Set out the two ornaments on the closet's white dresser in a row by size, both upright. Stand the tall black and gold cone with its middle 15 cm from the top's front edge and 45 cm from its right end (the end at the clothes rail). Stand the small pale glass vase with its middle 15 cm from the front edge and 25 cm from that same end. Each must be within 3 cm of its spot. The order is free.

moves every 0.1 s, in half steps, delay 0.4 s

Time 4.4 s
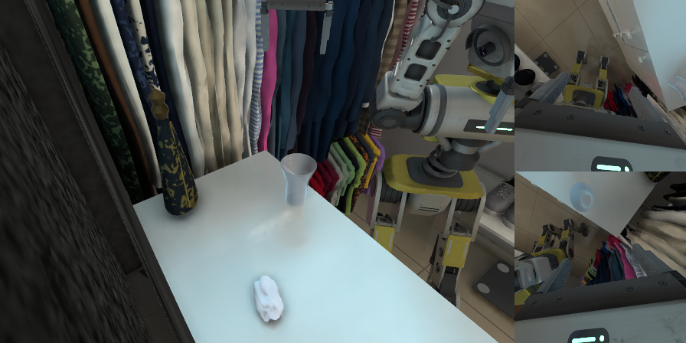C540 R519559417500600500402500519110e584528398 L616577362500600500402500519110e687535365

hold
R501512494498498501500
R503530483497496500500
R504552468496492501500e514514468
R505572455493488500500e516522457
R506584449491486501500
R508588448490486502500
R508588448488486501500
R506590447490486500500e512514479
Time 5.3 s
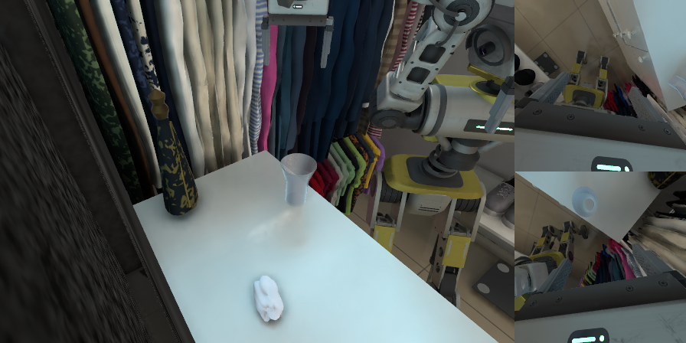C540 R520569411500600497401500513110e587531392 L616577362500600500402500519110e687535365

R508588448492486499500e509512481
R507582451491486501500e505512482
R507570458491488501500e501510484
R506556467494490499500e496508488
R503534480497494500500
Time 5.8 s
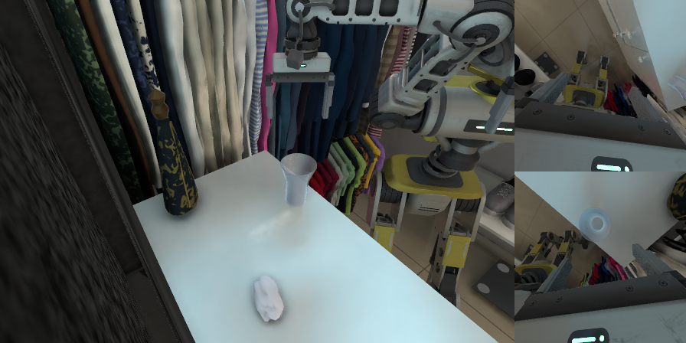C540 R522593397500599487400500500110e591536385 L616577362500600500402500519110e687535365

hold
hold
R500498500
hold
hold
